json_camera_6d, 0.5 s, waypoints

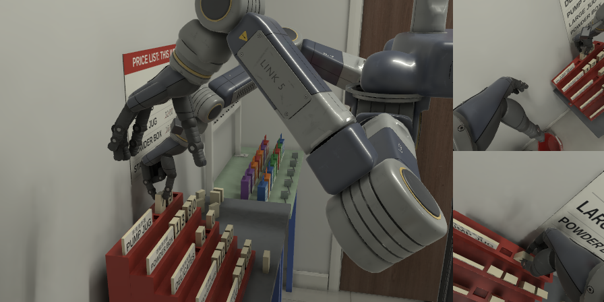R -154 100 1037, 4 98 18, -97 0 25, 2, tips 15 34 124, 16 59 126, 6 44 64, -10 42 58, -22 41 52. L -93 5 659, 1 96 30, 92 11 -37, 96, tips 15 12 123, 21 -106 124, 4 -106 125, -13 -107 122, -28 -104 102. Base. Camera 610, 0 -96 -30
{"right": {"position": [-0.154, 0.100, 1.037], "rotation": [-0.248, 0.187, -0.951, -0.968, -0.004, 0.252], "gripper": 0.002, "thumb": [0.015, 0.034, 0.124], "index": [0.016, 0.059, 0.126], "middle": [0.006, 0.044, 0.064], "ring": [-0.010, 0.042, 0.058], "little": [-0.022, 0.041, 0.052]}, "left": {"position": [-0.093, 0.005, 0.659], "rotation": [0.387, -0.275, 0.880, 0.922, 0.110, -0.371], "gripper": 0.096, "thumb": [0.015, 0.012, 0.123], "index": [0.021, -0.106, 0.124], "middle": [0.004, -0.106, 0.125], "ring": [-0.013, -0.107, 0.122], "little": [-0.028, -0.104, 0.102]}, "base": [0.000, 0.000, 0.000]}

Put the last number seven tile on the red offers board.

{"right": {"position": [-0.155, 0.108, 1.034], "rotation": [-0.248, 0.279, -0.927, -0.967, -0.010, 0.256], "gripper": 0.000, "thumb": [0.015, 0.042, 0.122], "index": [0.017, 0.052, 0.124], "middle": [0.006, 0.044, 0.064], "ring": [-0.010, 0.041, 0.058], "little": [-0.021, 0.040, 0.052]}, "left": {"position": [-0.093, 0.005, 0.658], "rotation": [0.387, -0.275, 0.880, 0.922, 0.111, -0.371], "gripper": 0.096, "thumb": [0.015, 0.012, 0.123], "index": [0.021, -0.106, 0.124], "middle": [0.004, -0.106, 0.125], "ring": [-0.013, -0.107, 0.122], "little": [-0.028, -0.104, 0.102]}, "base": [0.000, 0.000, 0.000]}
